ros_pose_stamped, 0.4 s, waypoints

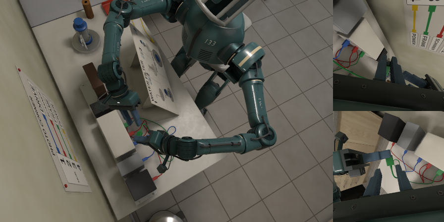R 568 111 314, 11 65 -75, 46 -71 -54, 32. L 593 163 268, 43 -72 -55, 21 -52 83, 10. Base. Camera 692 339 1134, -28 -21 -94, -74 67 7
right_pose: {position: {x: 0.5681, y: 0.1114, z: 0.3143}, orientation: {x: -0.914, y: -0.202, z: -0.134, w: 0.325}}
right_gripper: {position: 0.0317}
left_pose: {position: {x: 0.5931, y: 0.1633, z: 0.2685}, orientation: {x: 0.858, y: 0.199, z: 0.144, w: 0.450}}
left_gripper: {position: 0.0097}
base: {forward: 0.0000, left: 0.0000, turn_left: 0.000}

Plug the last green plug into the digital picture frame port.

right_pose: {position: {x: 0.5682, y: 0.1135, z: 0.3109}, orientation: {x: -0.914, y: -0.202, z: -0.134, w: 0.325}}
left_pose: {position: {x: 0.5931, y: 0.1635, z: 0.2685}, orientation: {x: 0.858, y: 0.199, z: 0.144, w: 0.450}}
left_gripper: {position: 0.0000}
base: {forward: 0.0002, left: 0.0003, turn_left: 0.000}
